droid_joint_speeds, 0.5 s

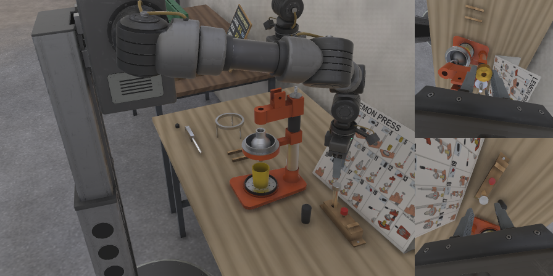R joints 80 11 -120 65 -58 3 8, 580 -164 181, 0 -1 -100, -64 -77 0, 45. L joints 104 11 -112 99 -69 11 92, 507 89 387, 0 0 -100, 100 8 0, 31. Torso joints 904. Base. Camera 24 -1080 973, 16 82 -54, 97 -23 -6

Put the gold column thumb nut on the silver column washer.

[0.00, 0.00, 0.00, 0.01, 0.00, 0.00, 0.01, 0.59, -0.03, -0.27, 0.05, -0.29, -0.04, 0.06, 0.02, 1.00, 0.000, 0.000, 0.000, 0.000]
